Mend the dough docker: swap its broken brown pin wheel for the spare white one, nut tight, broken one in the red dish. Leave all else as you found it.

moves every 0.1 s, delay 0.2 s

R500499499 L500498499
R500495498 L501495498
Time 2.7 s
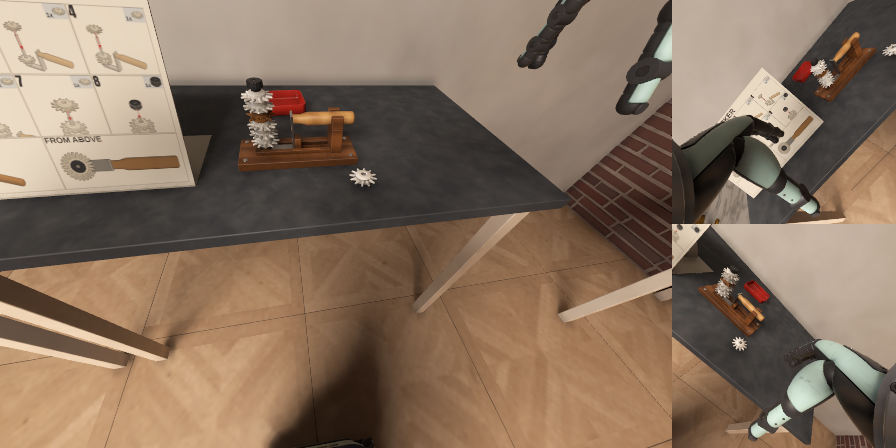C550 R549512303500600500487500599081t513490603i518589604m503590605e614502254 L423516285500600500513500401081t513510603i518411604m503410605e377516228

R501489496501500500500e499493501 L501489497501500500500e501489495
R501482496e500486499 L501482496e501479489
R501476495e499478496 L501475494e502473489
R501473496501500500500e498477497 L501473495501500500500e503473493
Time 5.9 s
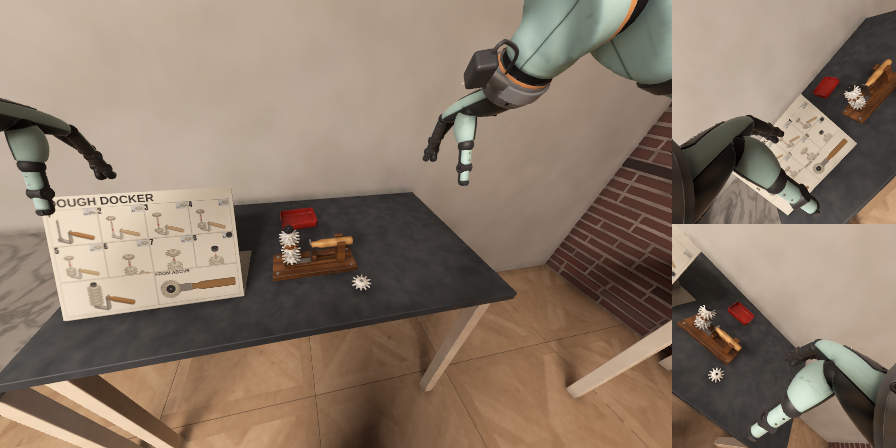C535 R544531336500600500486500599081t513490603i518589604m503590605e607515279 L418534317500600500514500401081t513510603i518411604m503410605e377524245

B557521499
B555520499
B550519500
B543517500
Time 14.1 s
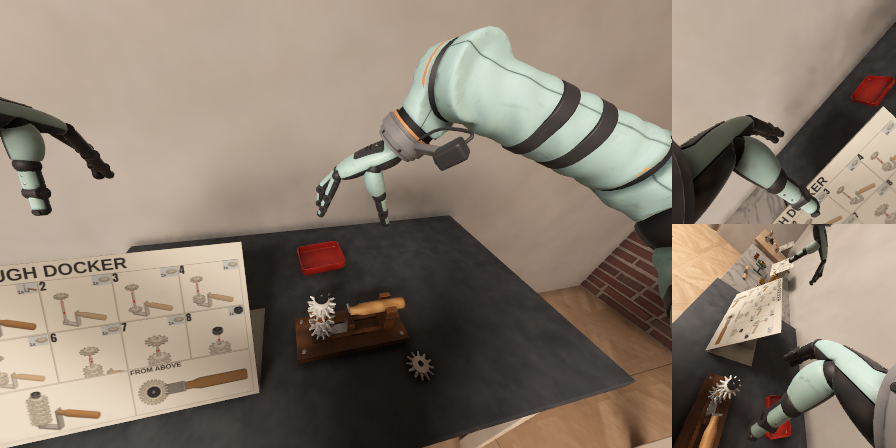C535 R508546323500600500404500528081t513490603i518589604m503590605e595528296 L418534316500600500514500401081t513510603i518411604m503410605e377524244

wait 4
Ri501500500
Ri502500500m501500500
Rm502500500
hold
hold
hold
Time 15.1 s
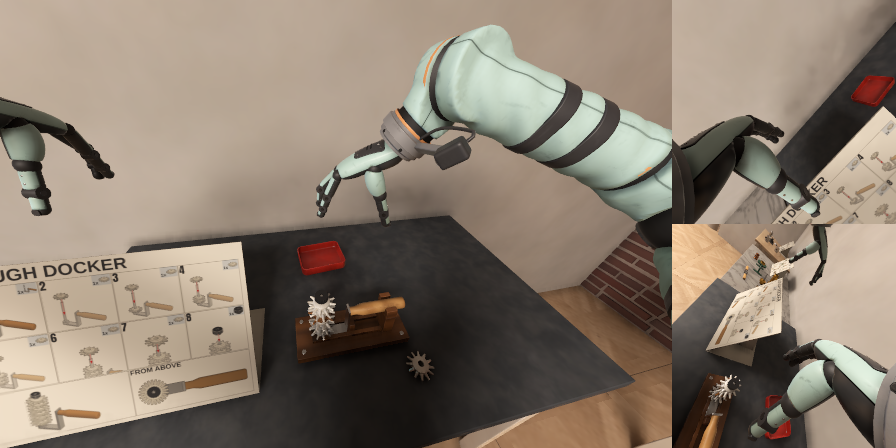C535 R508546323500600500404500528081t513490603i520589604m505590605e595528296 L418534316500600500514500401081t513510603i518411604m503410605e377524244

hold
R492508498t500502501i500495501m500498500
R483518497t500507501i500489501m500492500
R479529496t500512501i500486501m500488500
R479538496t500512501i500488500m500488500
R484542497499501501500i500489500m500488500
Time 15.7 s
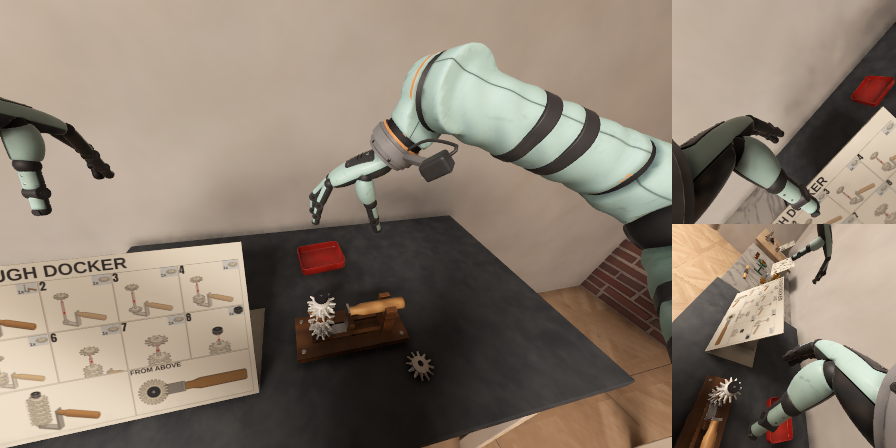C535 R503552322500600500404500528078t513493604i520581606m505585605e592532299 L418534316500600500514500401081t513510603i518411604m503410605e377524244

R489543497t500506499i500496500m500489500
R493542497t500503498i500496500m500495500
R497537498t500507499m500496500
R499528498t500510500i500492499m500493499
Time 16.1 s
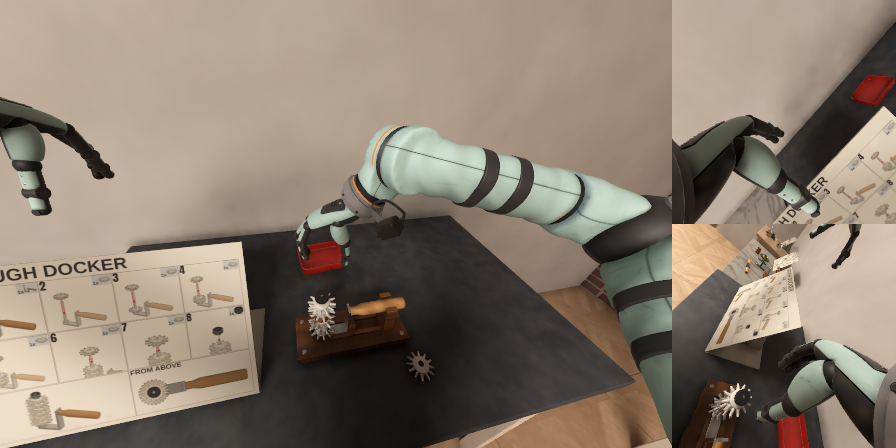C535 R496572321500600499404500529053t513505605i520570606m505571605e590542302 L418534316500600500514500401081t513510603i518411604m503410605e377524244

R500518499t500501500i500499500m500498500
R500508499t500506500i500497500m500497500
Rt500499500i500503501m500502501
Ri500502500m500501500
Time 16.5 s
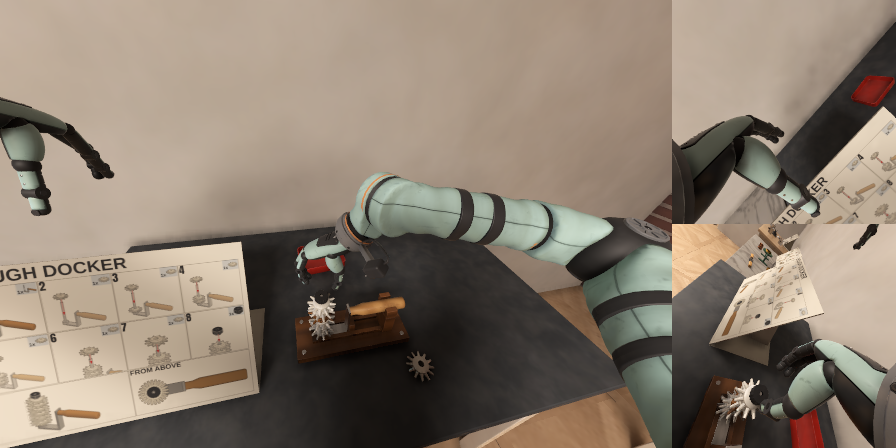C535 R495584321500600499404500528042t513511605i520566605m505566605e590547303 L418534316500600500514500401081t513510603i518411604m503410605e377524244

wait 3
R501499499
hold
hold
R502507499t500503500i500497500m500497500
R503516499t500505500i500495500m500495500
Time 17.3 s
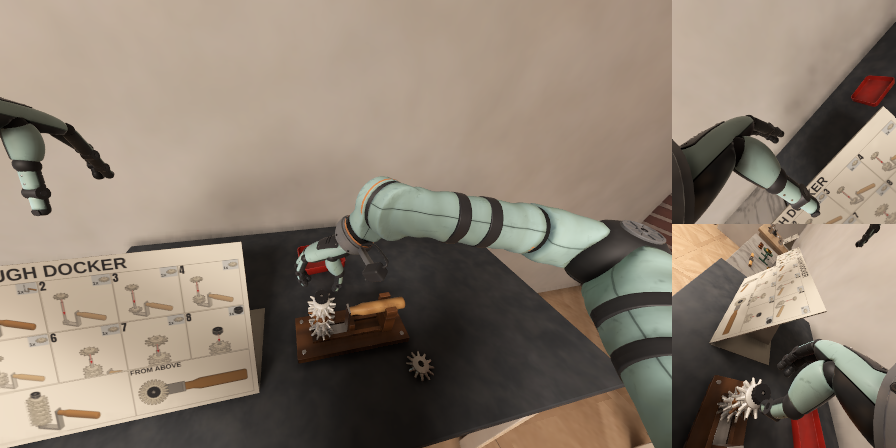C535 R495584321500600499404500528044t513511605i520568605m505567605e590547303 L418534316500600500514500401081t513510603i518411604m503410605e377524244

R502517499501500500500m500496500
R501515499t500507499m500497500
R501512498t500501500m500499500
R501507498t500509498i500495499m500495499
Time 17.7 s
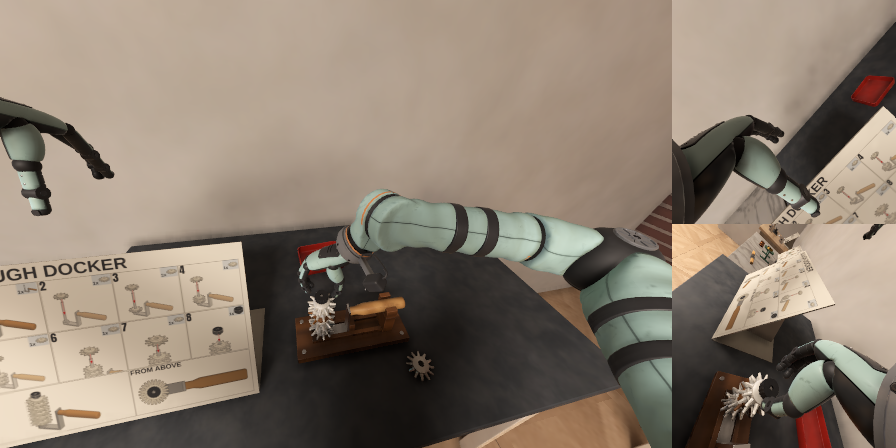C535 R496590321500600500404500528036t513515605i520564605m505563605e591552303 L418534316500600500514500401081t513510603i518411604m503410605e377524244

R501502499500501500500t500499500i500499500m500501500
Rt500498500m500501500
R500499499
Rt500501500i500498500m500497500
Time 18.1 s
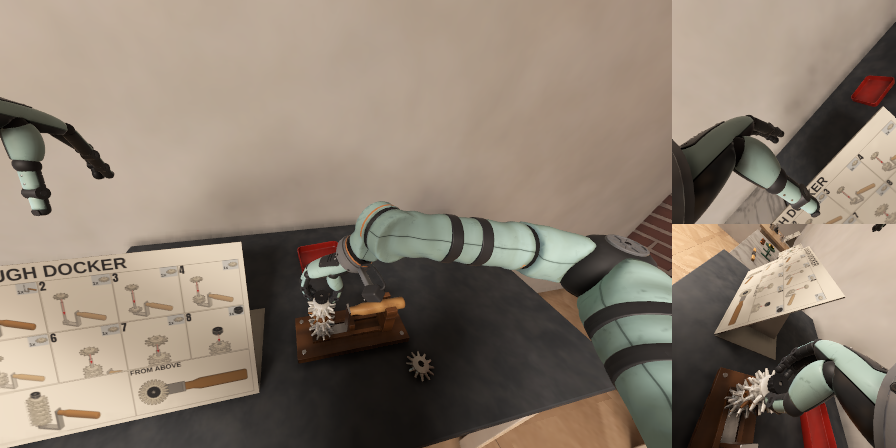C535 R496594321500600500404500529029t513520604i520561605m505561605e591553303 L418534316500600500514500401081t513510603i518411604m503410605e377524244

Rt500504500i500495500m500493500
Rm500496500
Rt500504500i500495500m500496500
Rt500503500i500495500m500501500
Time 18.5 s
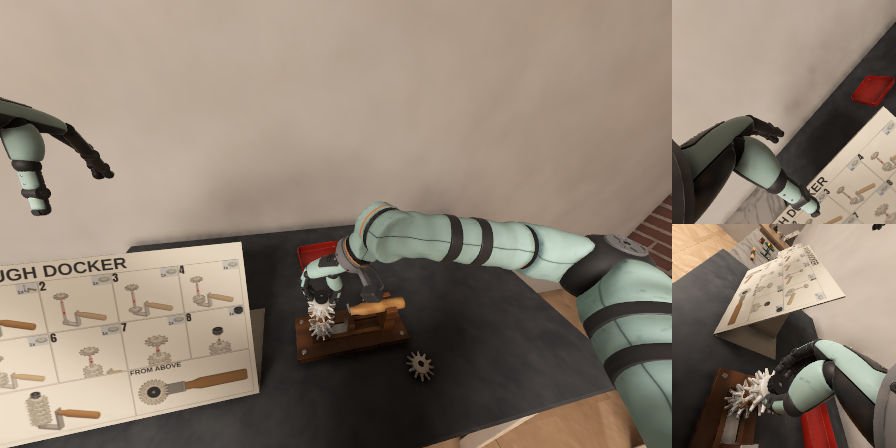C535 R496594321500600500404500529026t513520604i520558605m505558605e591553303 L418534316500600500514500401081t513510603i518411604m503410605e377524244

Rt500503500i501500500
Rt500509498i500495498m500495498
Rt502519494i499490497m500489496
Rt502519493i498489496
Rt502519494i498489497m499489497
R501498499500498500500t501519493m499489496
R501498499500488500500t501520493i498489497m499488496
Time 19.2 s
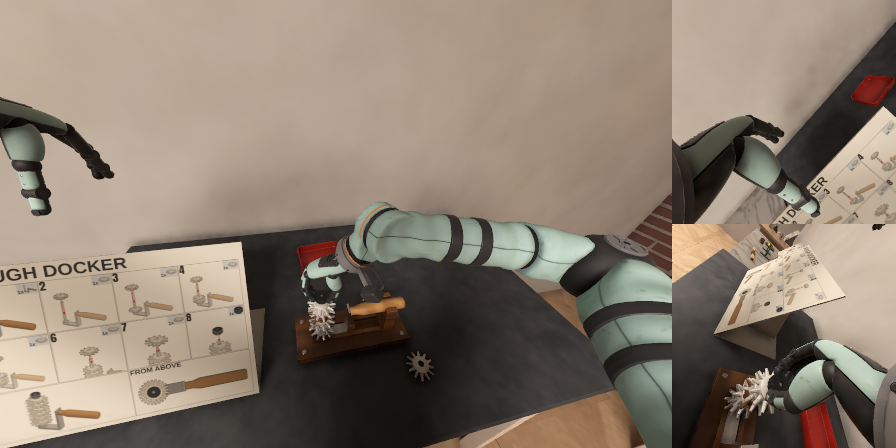C535 R496594321500600500404500529020t513524604i520555605m506557605e591553303 L418534316500600500514500401081t513510603i518411604m503410605e377524244

R501498499500479500500
R501498499500478500500t501521493
R501498499500481500500t499522492i498488496
R501498499500489500500t497525490i498487495m501489495
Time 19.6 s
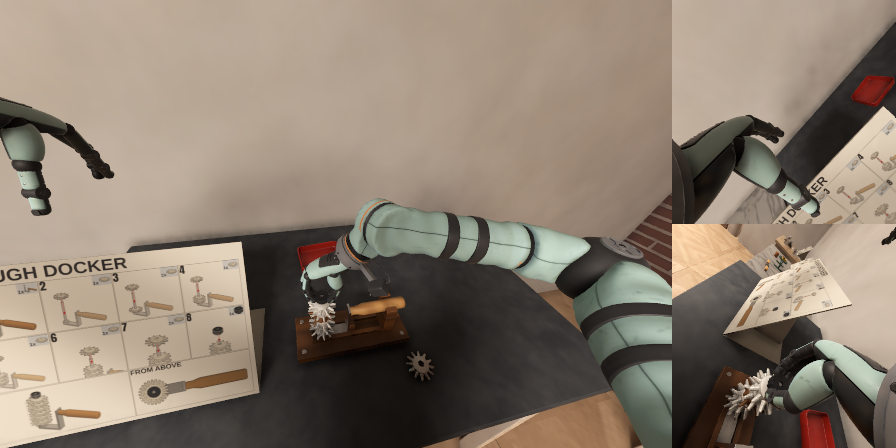C535 R496594321500600500400500508019t516524604i520555605m504556605e589556303 L418534316500600500514500401081t513510603i518411604m503410605e377524244

Rt495527489i498485495m501488495
hold
Rt494527488i499485495
R500498499500498500500t493527488
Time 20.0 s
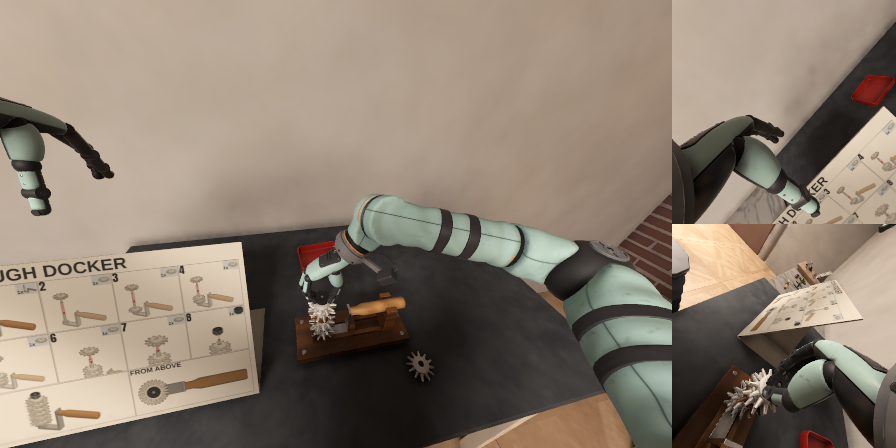C535 R496594321500600500400500495018t519524604i519555605m505555605e589556304 L418534316500600500514500401081t513510603i518411604m503410605e377524244

R500498499500493500500
R500498499501489500500
R500499499501489500500t492527488
R500498499500491500500
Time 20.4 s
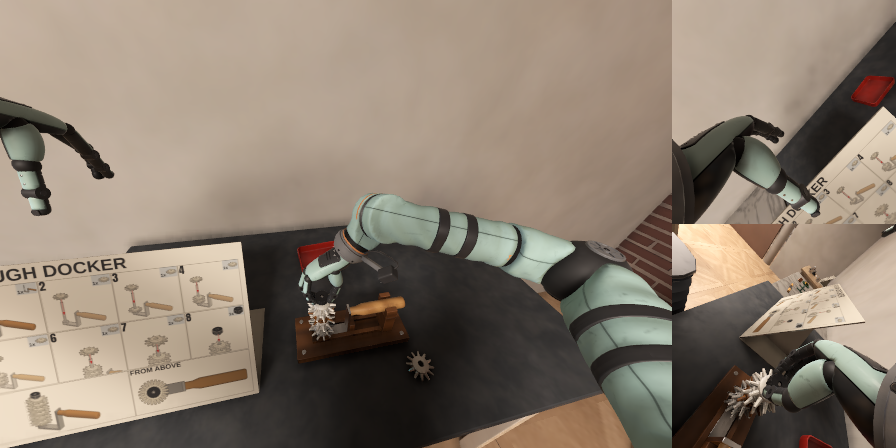C535 R496594321500600500401500486018t519524604i520555605m505555605e587557304 L418534316500600500514500401081t513510603i518411604m503410605e377524244

Rt491527488
hold
hold
hold
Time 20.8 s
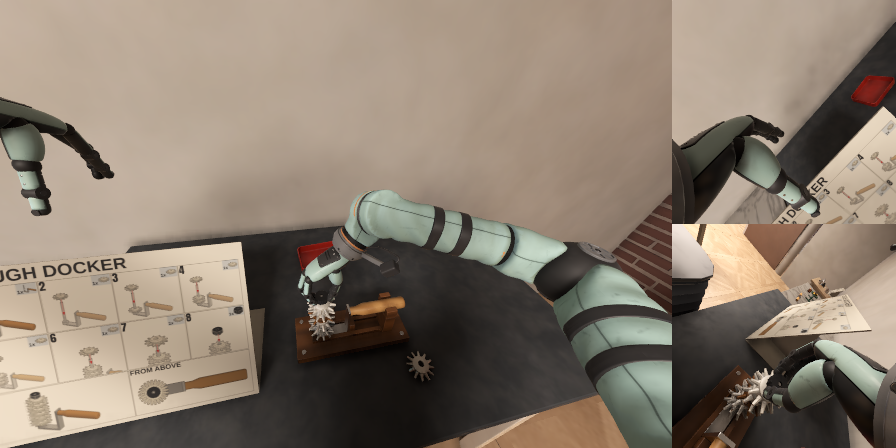C535 R496594321500600500402500479018t516524604i520554605m505556605e586558305 L418534316500600500514500401081t513510603i518411604m503410605e377524244

Rt497526489i498488496m500485494
hold
R500499499500498500500t504526490i498491497
R500499499500493501500t506525490i498492497
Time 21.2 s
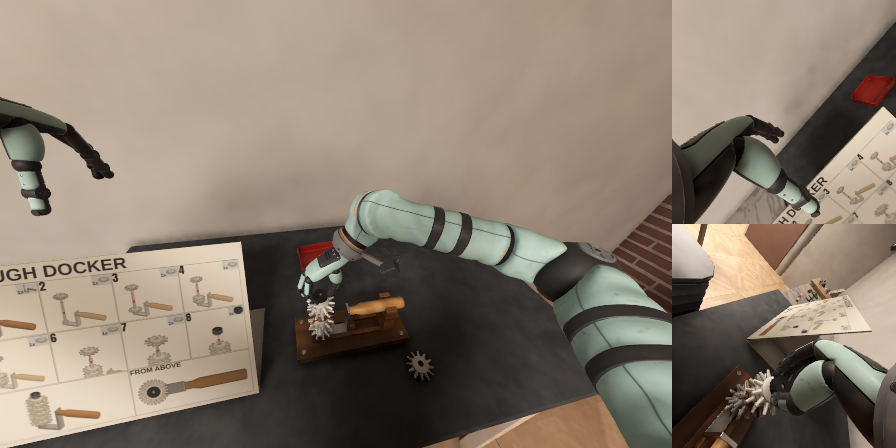C535 R496594321500600500402500479017t505524603i520551604m506558605e586558305 L418534316500600500514500401081t513510603i518411604m503410605e377524244

R500499499500489501500t508524491i498493498m498485494
R500499499500491500500
R500499499500495499500
Rt507524491
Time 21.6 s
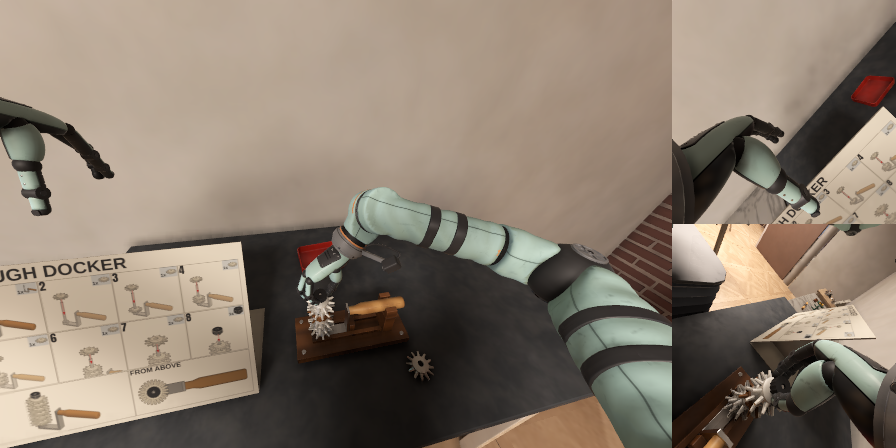C535 R496594321499600500406499467018t507524603i520551605m505558605e584559305 L418534316500600500514500401081t513510603i518411604m503410605e377524244

R500499499500499500500t508523491m500486494
hold
hold
Rt506525490i498491496m499486494
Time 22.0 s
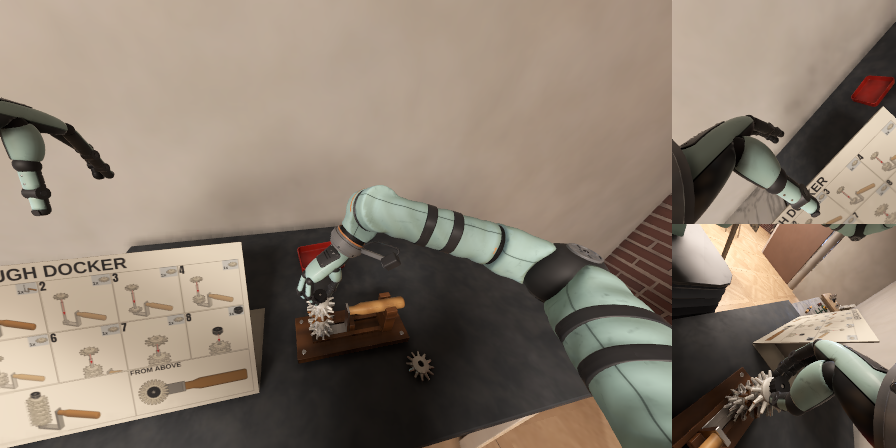C535 R495594321500600500406500465018t509523604i520552605m506557605e584559305 L418534316500600500514500401081t513510603i518411604m503410605e377524244

Rt504517495i499494498m499491497
R500499500500498500500t500504499i500498499m500498499
Rt499499500i500501500m500501500
R500499499500503499500t499499500i500501500m500502500
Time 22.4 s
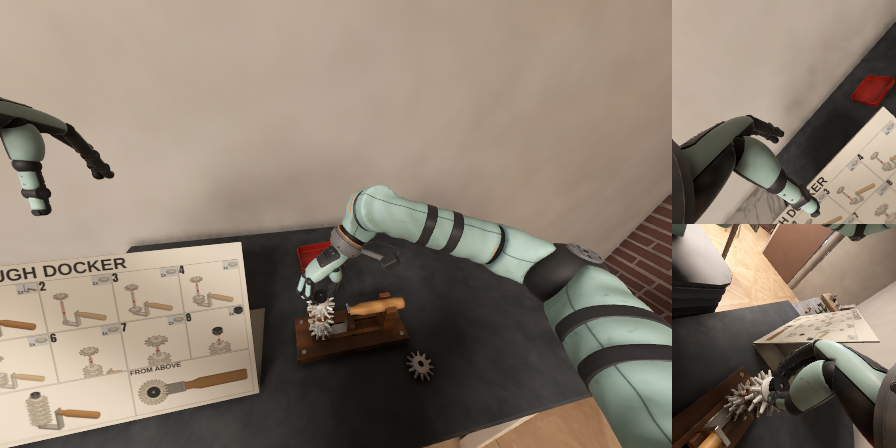C535 R495594321500600500407500463020t510523604i520552605m505557605e583559306 L418534316500600500514500401081t513510603i518411604m503410605e377524244

R500499499501514499500t500499500i500502500m500502500
R501499499501531500500t500499499i500503500m500503500
R501498499500544500500t501496500i500507500m500505500
R501498499500548500500t502496500i499508500m500503500
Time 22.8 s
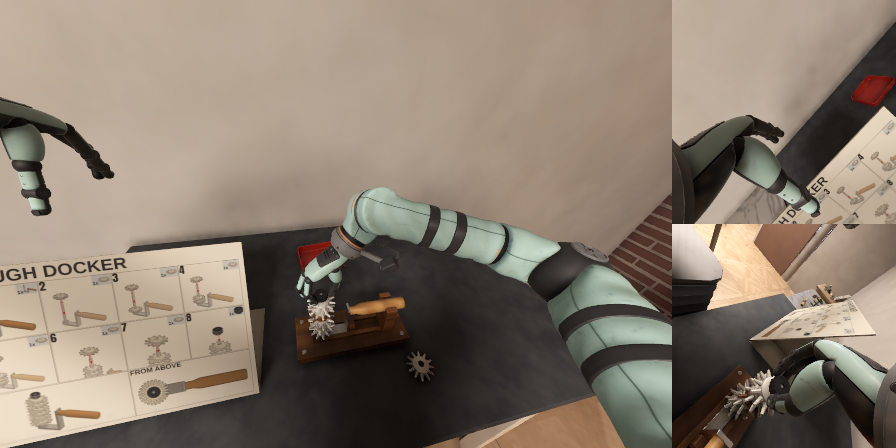C535 R496594321501600500401501487024t509520604i520555605m506560605e587557304 L418534316500600500514500401081t513510603i518411604m503410605e377524244

R501498498500548500500t503498500i500505500
R500498498500549501500t502500500m500499500
R500499499501549501500
R500499499501549500500
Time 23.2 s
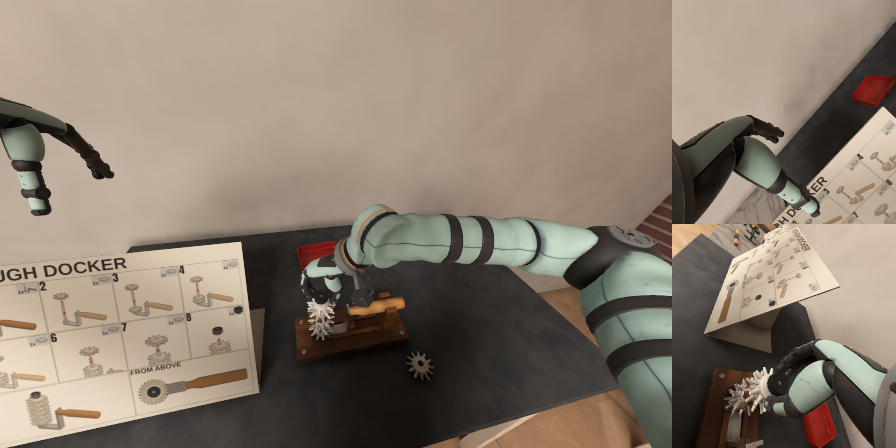C535 R495594321501600499419501558032t512517604i520562605m506563605e589548304 L418534316500600500514500401081t513510603i518411604m503410605e377524244

R500498499500550499500m500499500
R500498499500550499500
R500498499501550499500
R501498499501549498500
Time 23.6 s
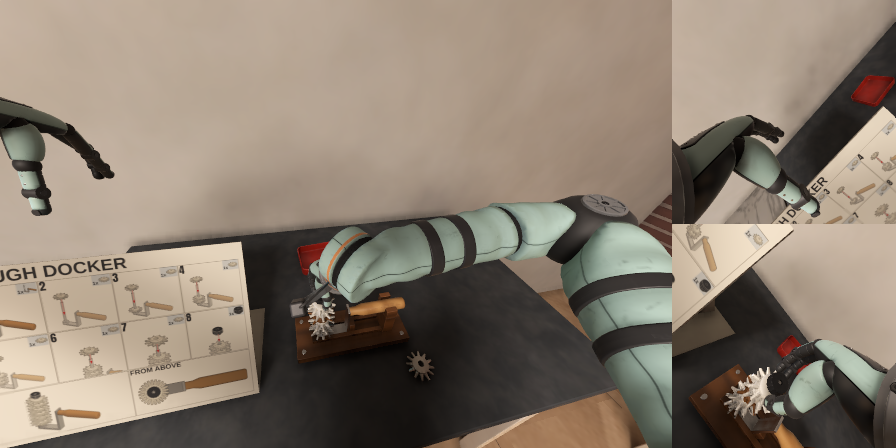C535 R495594321499600499482501598031t512518604i520562605m506561605e574537307 L418534316500600500514500401081t513510603i518411604m503410605e377524244

R501498499501544498500t501503500i500497500m500497500
R501497499501530499500i500496500m500496500
R502497499500515499500t501504500m500496500
R502498499499501499500i500496500m500495500
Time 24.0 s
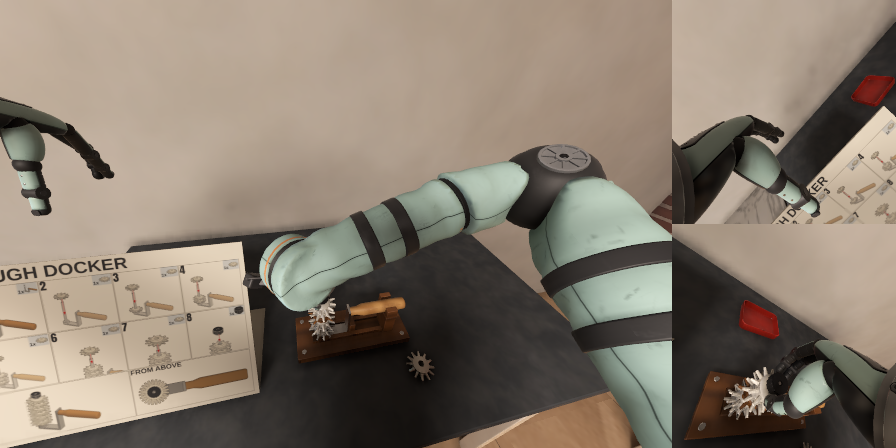C535 R496594322500600501542499591027t512520604i520559605m506559605e556524305 L418534316500600500514500401081t513510603i518411604m503410605e377524244

R502499499500486500500t500500501i500496500
R501499499500467500500t500502500i499499500m500499500e533528509
R501499498499453500500t500508498i499498499m500498498
R501499499500448500500t501513497i499496499m500496498
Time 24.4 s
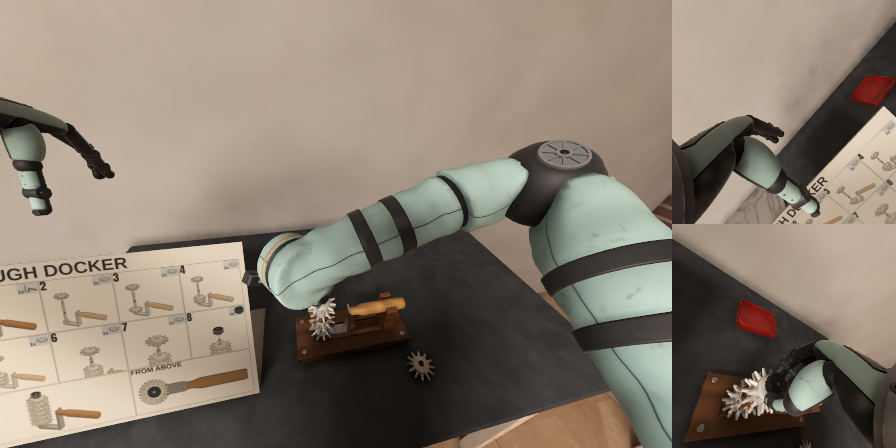C535 R496594322500600500522500598024t513520605i520556605m506556605e562528306 L418534316500600500514500401081t513510603i518411604m503410605e377524244

R501499499500447501500
R501499498500446501500t500512497i499494499m500493498
R501499499500446501500
R500499500500446501500
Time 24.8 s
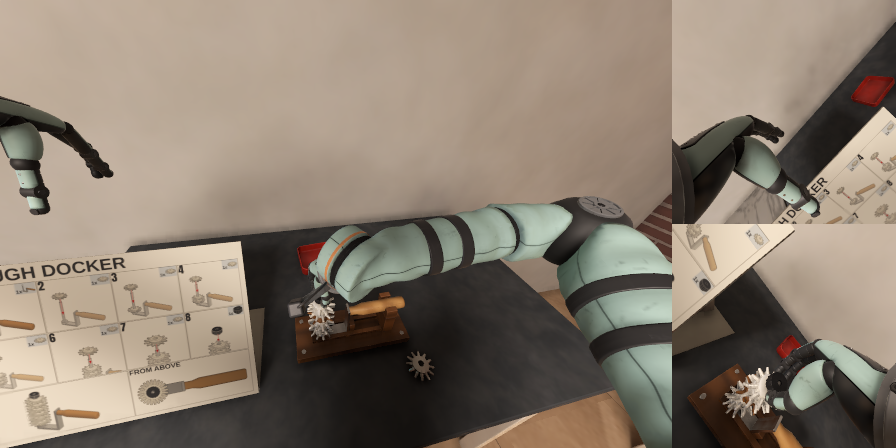C535 R495594321501600500445501583021t513523604i520557605m505556605e583545305 L418534316500600500514500401081t513510603i518411604m503410605e377524244

R500499500500447501500
R501498500500447501500
R500499500499447501500
R500499499499447501500
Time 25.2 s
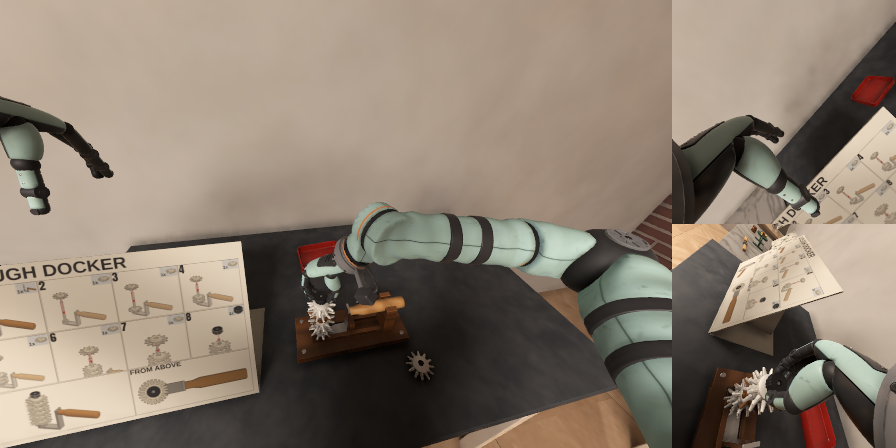C535 R496593321501600501401501516021t513523604i520557605m506556605e590553303 L418534316500600500514500401081t513510603i518411604m503410605e377524244

R500498499499446500500
R500498499499446500500
R500498498499452501500t499507498i500496499m500496499
R500498498500468500500t500502500i500499500m500499500
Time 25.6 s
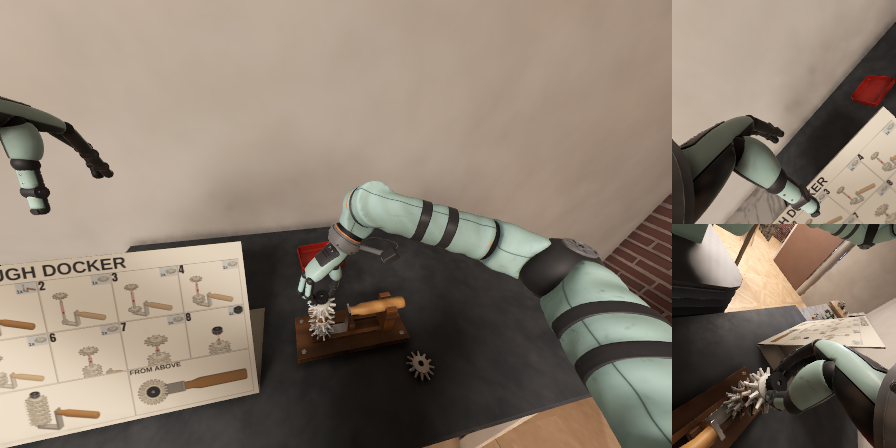C535 R496594321501600500421501439021t513523604i520557605m506556605e578558307 L418534316500600500514500401081t513510603i518411604m503410605e377524244

R500498498500483500500t500499500i500501500m500501500
Rt500499500i500502500m500502500
Rt500499500i500503500m500503500
Rt500498500i500503500m500503500
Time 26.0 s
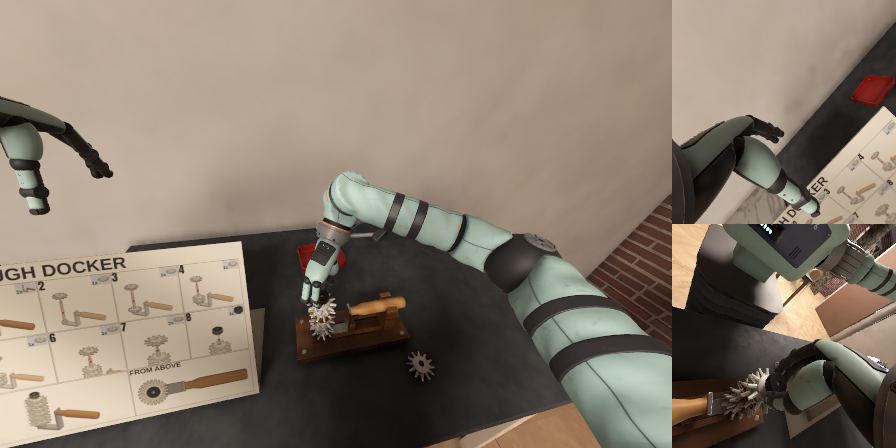C535 R496593321500600500444500417024t514520604i520558605m506557605e570558309 L418534316500600500514500401081t513510603i518411604m503410605e377524244

hold
Rt499499500
hold
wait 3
R501499500500504500500
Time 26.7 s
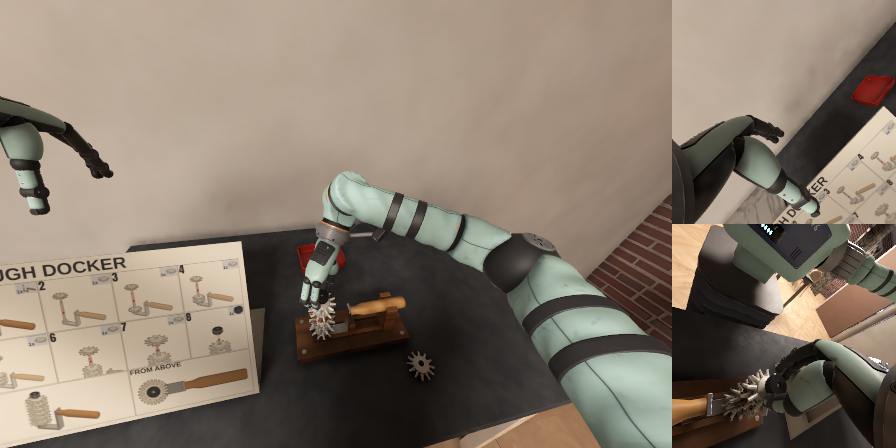C535 R495593321500600500444500417029t513518604i520561605m506560605e570558309 L418534316500600500514500401081t513510603i518411604m503410605e377524244

R501500500500512500500
R502500500500529500500
R502499499500545500500m500501500
R502498499501552500500t500499500
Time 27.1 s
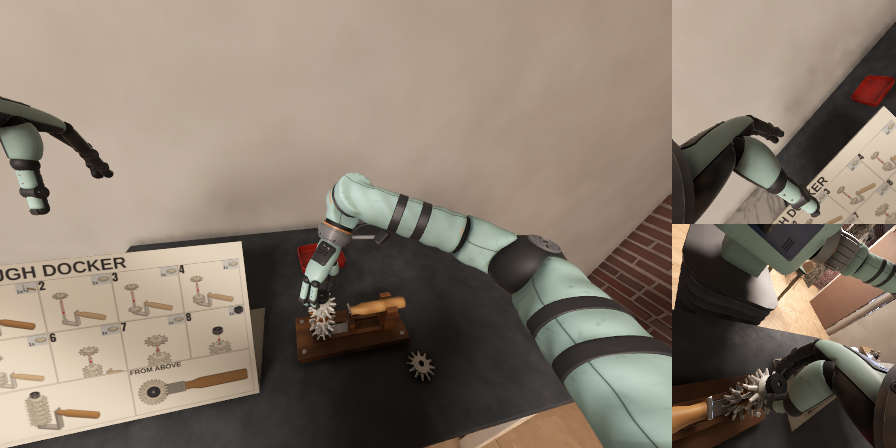C535 R496594321501600500426500433029t513518604i520561605m506560605e576559308 L418534316500600500514500401081t513510603i518411604m503410605e377524243

R501498499501553500500
R501499498500553501500
R500499498500553501500
R500498499501553501500
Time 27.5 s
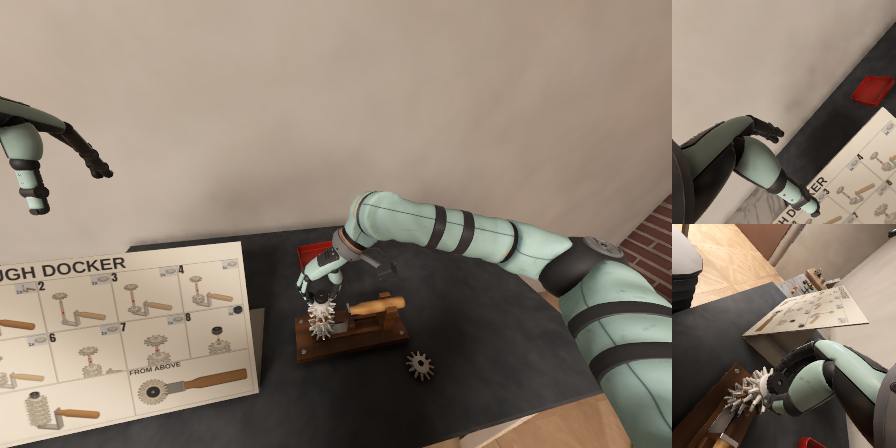C535 R496594322502600500400502507030t513518604i520561605m506561605e589553304 L418534316500600500514500401081t513510603i518411604m503410605e377524244

R500498499501553501500e490484503
R500498499501553500500
R500498499501553500500
R500498499501553500500
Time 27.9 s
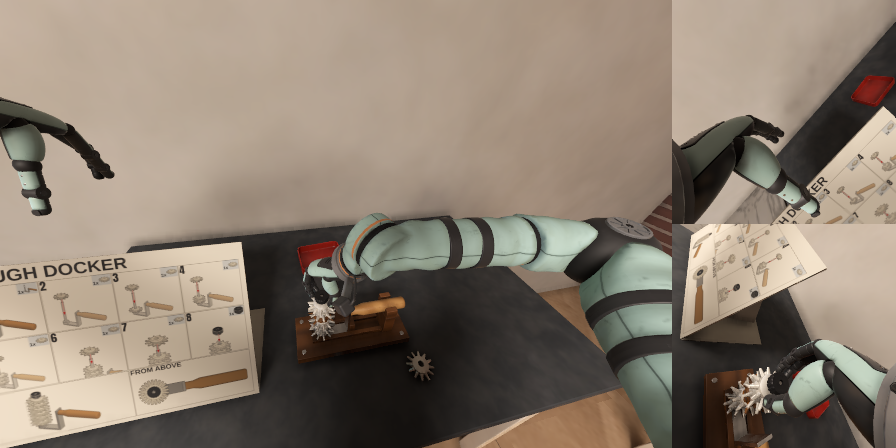C535 R496595322501600499437501577030t513518604i520561605m506561605e585545305 L418534317500600500514500401081t513510603i518411604m503410605e377524244

R500498499501553499500
R500498499501553499500
R501497500501551499500t500503500i500497500m500497500
R501496500501536499500t500505500i500495500m500495500
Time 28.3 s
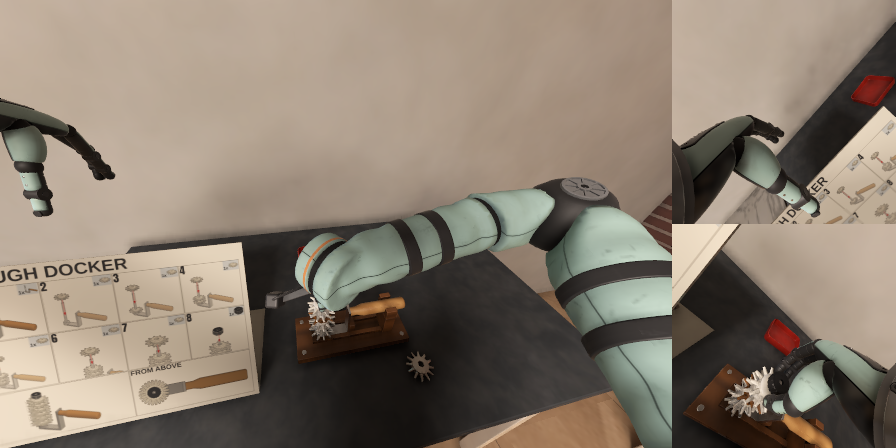C535 R495595322499600499513501599030t513518604i520561605m506561605e565531307 L418534317500600500514500401081t513510603i518411604m503410605e377524244

R501497499501518499500i500495500
R502498499501503499500t500504500i500496500m500496500
R502498499501490499500t500504499i500499499m500498499
R501499499500471500500t501509498i499497499m500496499
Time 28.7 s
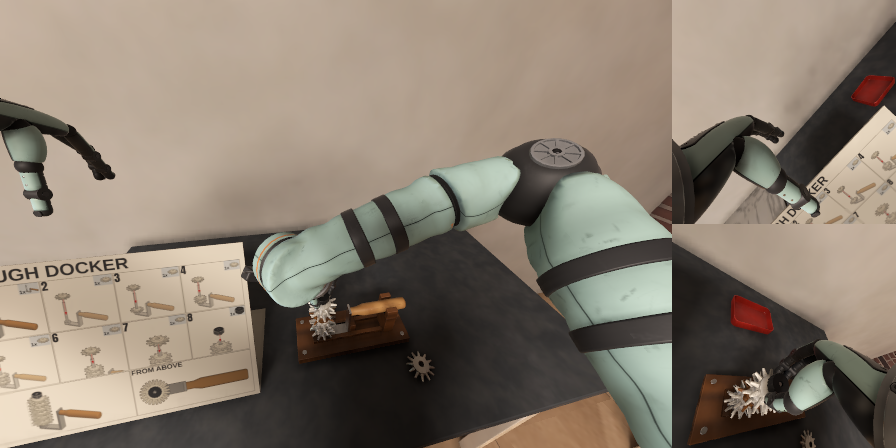C535 R496594322500600500544500590024t513521605i520557606m506557606e555524305 L418534317500600500514500401081t513510603i518411604m503410605e377524244

R501499499499455500500t501514496i499495498m499495497
R502499499500448500500t500512497
R502499499500447501500t500513497i499493499m500493498
R501498499500447501500t499512497
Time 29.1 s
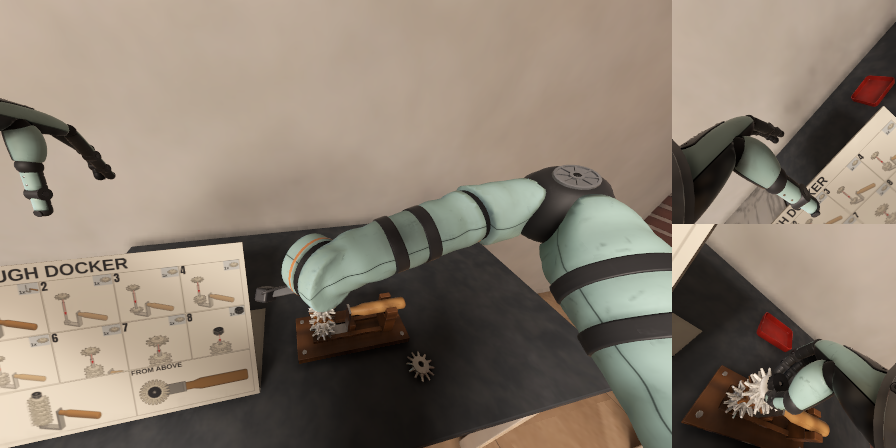C535 R495594322501600500486501599021t514523604i520556605m505556605e572536307 L418534317500600500514500401081t513510603i518411604m503410605e377524244

R501498499500446501500
R501498500500446501500i499493498
R501498500500447501500
R501499500500447501500
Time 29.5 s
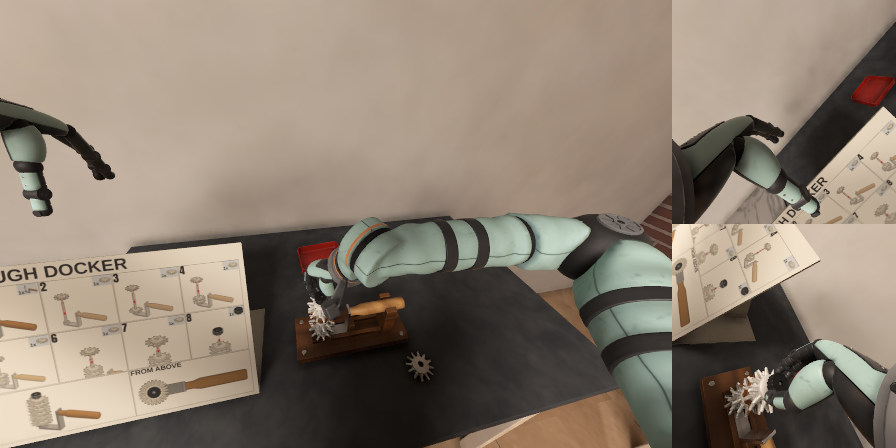C535 R495594322502600500418501557021t514522604i520556605m505556605e588548304 L418534316500600500514500401081t513510603i518411604m503410605e377524244

R501499500500447501500e492524504
R500498500499446501500
R500498500499446501500
R500498499499447501500
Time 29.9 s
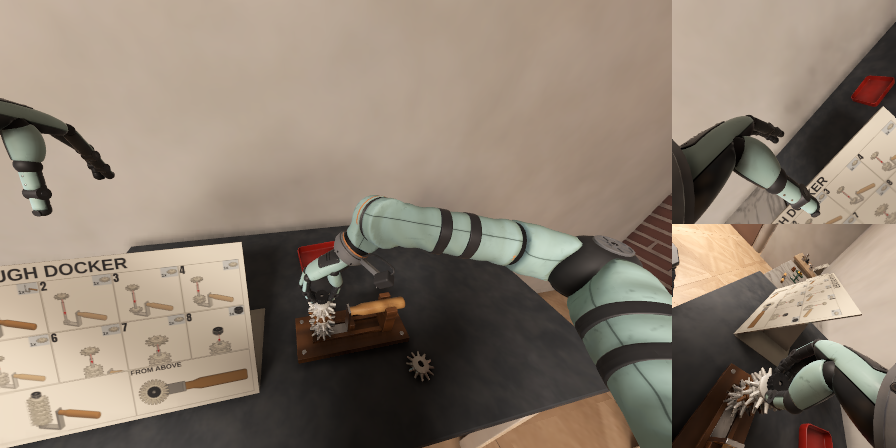C535 R496594322501600501402501479021t514522604i520556605m505556605e586556305 L418534316500600500514500401081t513510603i518411604m503410605e377524244

R500498498499449500500t498509498i500495499m500495499
R500498498500464500500t499503499i500498499m500498499
R500498499500482500500t500499500i500501500m500501500
R500498499500497500500t500499500i499502500m500502500
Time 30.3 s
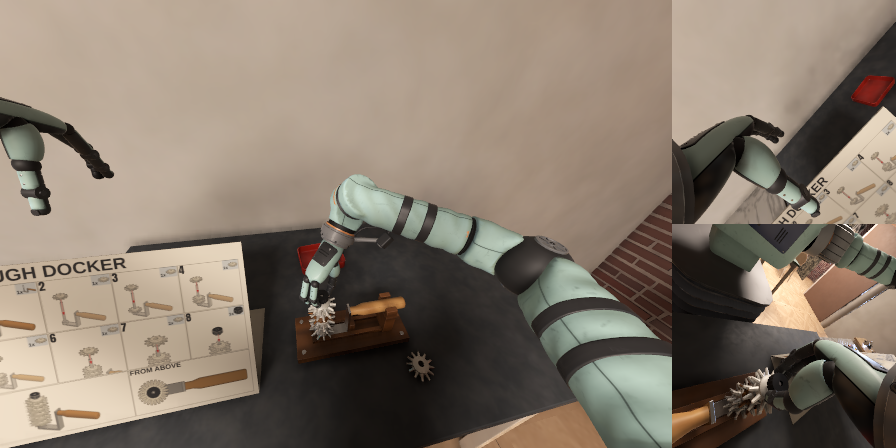C535 R496594322500600500438500421022t514522605i520556605m505556605e572558309 L418534316500600500514500401081t513510603i518411604m503410605e377524244

R501498499500510500500t500499500i500502500m500502500
R501498499500528500500t500498500i500503500m500503500
R501499499500545500500t500497500i500503500m500503500
R502499499500552500500t500498500i500502500
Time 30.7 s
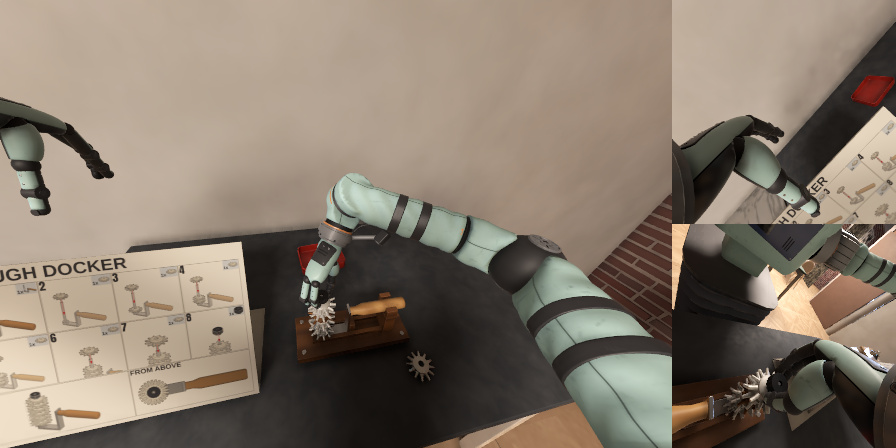C535 R495594322500600500426500432026t514520605i520559605m505558605e575559308 L418534316500600500514500401081t513510603i518411604m503410605e377524244

R502498499501553500500
R501498498501553501500t499500500m500501500
R500498498500553501500t499500500
R500499498500553501500
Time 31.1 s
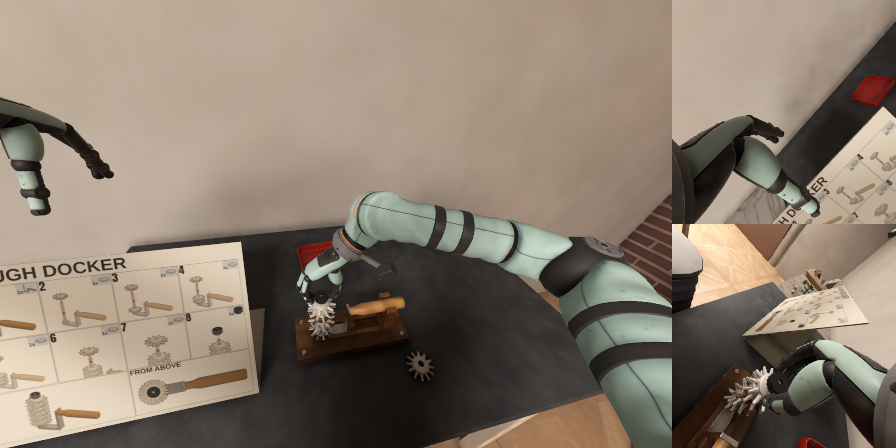C535 R496594322501600501400501507030t514518605i520561605m505561605e589553304 L418534316500600500514500401081t513510603i518411604m503410605e377524244

R500499499500553501500
R500498499501553500500
R500498499501553500500
R500498499501553500500
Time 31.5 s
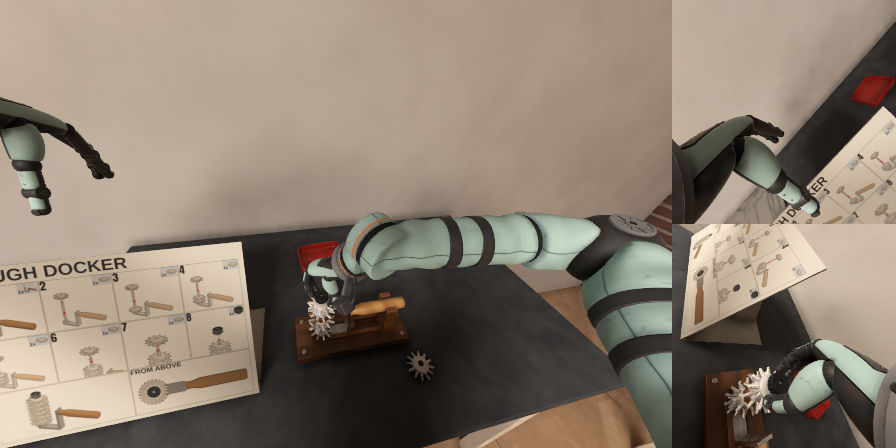C535 R496594322501600499437501577031t513518605i520561605m505561605e585543305 L418534316500600500514500401081t513510603i518411604m503410605e377524244

R500498499501553499500
R500497499501554499500
R501497500501551499500t500503500i500498500m500497500
R501497500501536498500t500505500i500496500m500495500
